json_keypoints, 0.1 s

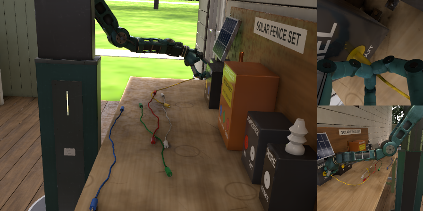R 240 -602 73, -2 -58 -81, 3 81 -58, 0, tips 0 -4 133, 9 5 139, -9 5 139. Base. Camera -1440 -302 469, 95 -4 -32, -3 -100 5
{"arm": {"points": [242.7, -531.8, 170.2, 239.9, -609.9, 78.5, 240.6, -593.7, 66.9], "thumb": [0.0, -4.3, 133.4], "index": [8.8, 5.1, 138.5], "middle": [-8.7, 5.0, 138.6]}, "base": [0.0, 0.0, 0.000]}

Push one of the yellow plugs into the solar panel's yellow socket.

{"arm": {"points": [242.2, -547.8, 171.6, 239.7, -631.6, 84.3, 240.7, -605.6, 65.3], "thumb": [0.0, 7.2, 124.0], "index": [-16.4, -9.0, 113.9], "middle": [16.5, -9.1, 113.9]}}
